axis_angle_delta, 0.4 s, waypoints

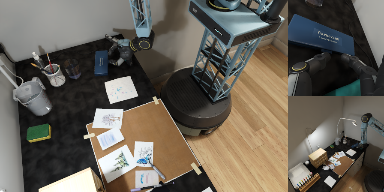R 636 -165 33, 60 -50 -63, -26 -86 44, 26, tips 0 -26 176, 30 122 159, 0 23 178, -30 122 159. Camera 809 708 835, -24 -53 -81, -91 41 0

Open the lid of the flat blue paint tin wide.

position: 0.6 -0.2 2.5; rotation: -0.36 0.91 -0.20 0.1; gripper: 2.6; thumb: 0.0 0.0 0.0; index: 0.0 0.3 -0.3; middle: 0.0 0.0 0.0; ring: 0.0 0.3 -0.3
